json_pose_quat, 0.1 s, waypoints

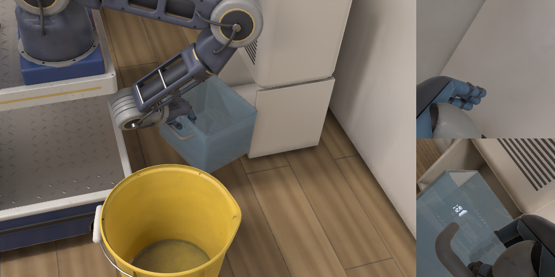R 457 -144 216, 27 12 -95, 87 38 30, 0, tips 12 31 104, 18 41 105, 2 42 105, -11 43 103. L 666 66 768, 56 -82 -11, -81 -57 9, 81, tips 13 10 103, 18 -89 104, 3 -89 105, -11 -90 102. Camera 223 -1080 1153, 22 66 -72, 96 -28 3
{"right": {"position": [0.457, -0.144, 0.216], "rotation": [0.081, 0.541, 0.827, 0.128], "gripper": 0.000, "thumb": [0.012, 0.031, 0.104], "index": [0.018, 0.041, 0.105], "middle": [0.002, 0.042, 0.105], "ring": [-0.011, 0.043, 0.103]}, "left": {"position": [0.666, 0.066, 0.768], "rotation": [0.336, 0.675, -0.317, 0.575], "gripper": 0.081, "thumb": [0.013, 0.010, 0.103], "index": [0.018, -0.089, 0.104], "middle": [0.003, -0.089, 0.105], "ring": [-0.011, -0.090, 0.102]}}

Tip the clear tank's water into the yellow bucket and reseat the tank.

{"right": {"position": [0.450, -0.064, 0.190], "rotation": [0.094, 0.591, 0.791, 0.129], "thumb": [0.015, 0.060, 0.088], "index": [0.015, 0.022, 0.093], "middle": [0.003, 0.036, 0.101], "ring": [-0.010, 0.038, 0.101]}, "left": {"position": [0.666, 0.067, 0.767], "rotation": [0.336, 0.675, -0.317, 0.576]}}
